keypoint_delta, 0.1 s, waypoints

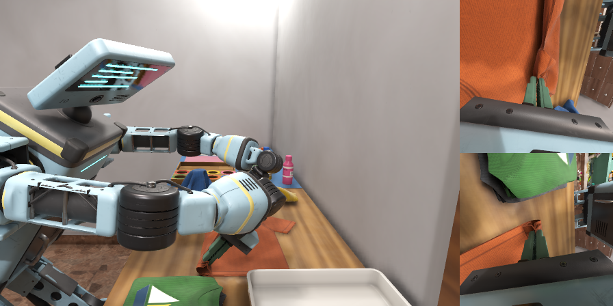R -43 419 682, -64 77 -2, -77 -64 -2, 3. L 18 414 954, -56 83 -2, -81 -54 24, 4. Base. Camera 455, 0 22 98, 100 -2 0

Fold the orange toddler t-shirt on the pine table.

R500500500504503500496497500 L496500500496498501504502499 B500500500
